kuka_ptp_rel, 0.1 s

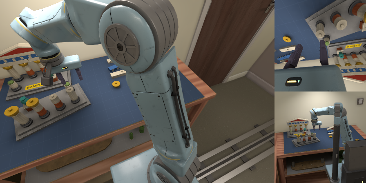R joints -25 17 13 91 -29 86 13, 454 269 154, 0 1 -100, 0 100 1, 51. Torso joints 380. Base. Camera 12 154 505, 61 -25 -75, -39 -92 0

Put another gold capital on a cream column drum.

PTP_REL {A1 2.19, A2 -0.69, A3 -0.77, A4 2.29, A5 1.09, A6 -2.08, A7 -2.15}
